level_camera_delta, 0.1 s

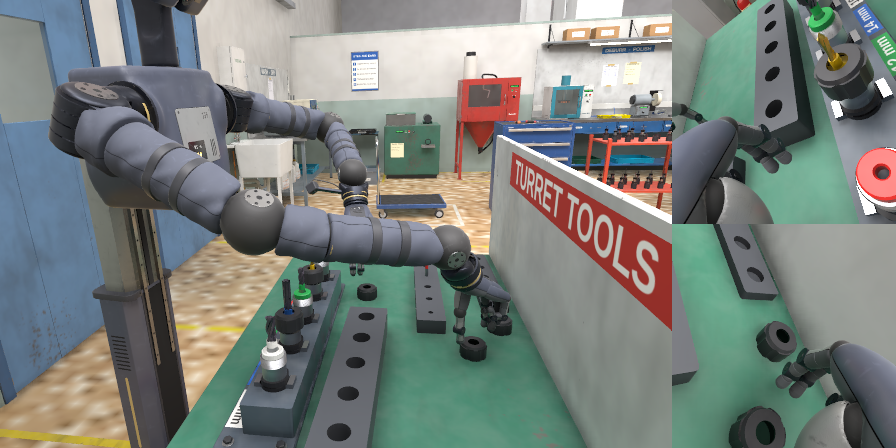R 249 442 737, 0 100 0, 82 0 57, 66, tips 15 6 125, 24 87 126, 6 87 126, -10 40 66, -21 39 60. L 29 389 961, 0 100 0, -10 0 99, 67, tips 15 -6 124, 23 -87 126, 7 -87 126, -10 -40 66, -21 -40 59. Base. Camera 494, -1 29 96, 100 4 0

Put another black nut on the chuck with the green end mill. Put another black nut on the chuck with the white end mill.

R500500500t500500500i500500500m500500500r500500500l500500500 L524533521500490500499t500501500i500500500m500500500r500500500l500500500 B500500500
